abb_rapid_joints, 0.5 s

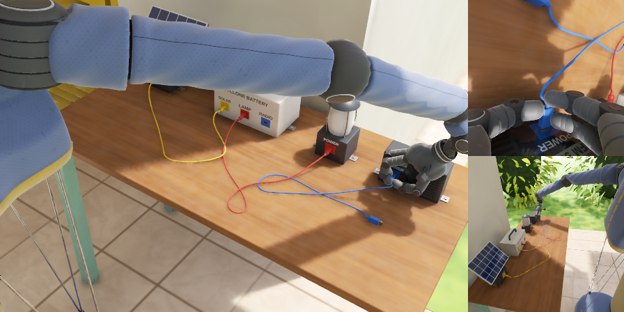R joints 78 41 -131 30 -53 70 -4, 840 -639 44, -6 58 -81, -13 80 58, 3, tips 0 -14 160, 15 7 162, -15 17 163. Torso joints 846. Base. Camera -352 -986 1068, 62 47 -63, 61 -79 2
MoveAbsJ [78.4,40.9,-131.5,29.9,-52.8,70.0,-4.3], vmax, fine, tool0;
g_MoveTo 2.8;
Set_thumb [0.0,-13.6,160.1];
Set_index [15.2,6.7,162.1];
Set_middle [-15.2,16.6,163.0];
Set_torso [846.0];
Set_base [0.0,0.0,0.0];

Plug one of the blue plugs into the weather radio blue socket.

MoveAbsJ [77.7,38.7,-133.7,26.2,-50.5,73.3,-2.5], vmax, fine, tool0;
g_MoveTo 0.4;
Set_thumb [0.0,12.3,138.2];
Set_index [15.2,-17.1,144.1];
Set_middle [-15.2,-10.8,145.5];
Set_base [-0.1,0.0,0.0];
